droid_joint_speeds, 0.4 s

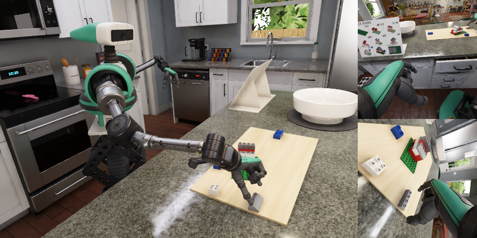R joints 30 66 2 49 93 -71 -105, 480 -681 983, 39 -31 -87, 62 78 0, 54, tips 15 0 124, 15 94 125, 7 43 74, -10 40 66, -22 39 60. L joints -34 61 53 123 109 -78 0, 331 322 1082, -18 -46 -87, -92 39 -2, 51, tips 15 -2 124, 15 -92 125, 6 -43 74, -10 -40 66, -21 -39 60. Torso joints 312. Base. Camera 212 -1261 1468, 9 93 -36, 99 -12 -7

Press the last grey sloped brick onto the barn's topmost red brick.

[0.05, -0.12, -0.04, -0.14, -0.03, 0.05, -0.16, 0.44, 0.000, 0.000, 0.000, 0.000, 0.000, 0.000, 0.000, 0.000, 0.000, 0.000, 0.000, 0.000, 0.000, 0.000, 0.000, 0.00, 0.00, 0.00, 0.00, 0.00, 0.00, 0.00, 0.47, 0.000, 0.000, 0.000, 0.000, 0.000, 0.000, 0.000, 0.000, 0.000, 0.000, 0.000, 0.000, 0.000, 0.000, 0.000, 0.000, 0.000, 0.000, 0.000]
